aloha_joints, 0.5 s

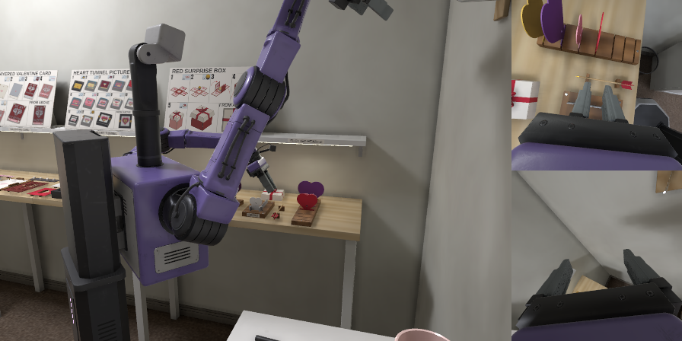R joints 156 14 72 26 68 104 -1, 547 -277 673, 89 -11 -44, -25 -93 -27, 94. L joints 115 56 68 100 93 65 -30, 582 188 98, 34 -42 -84, -78 -62 0, 24. Torso joints 561. Base. Camera -241 -913 496, 55 80 -23, 83 -56 0
[2.014, 0.985, 1.184, 1.751, 1.617, 1.128, -0.529, 0.25, 2.726, 0.240, 1.260, 0.445, 1.182, 1.816, -0.015, 1.00, 0.561, 0.000, 0.000, 0.000]

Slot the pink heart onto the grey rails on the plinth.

[1.830, 0.723, 1.247, 1.344, 1.747, 1.036, -0.693, 0.25, 2.727, 0.242, 1.261, 0.449, 1.182, 1.817, -0.014, 1.00, 0.561, 0.000, 0.000, 0.000]
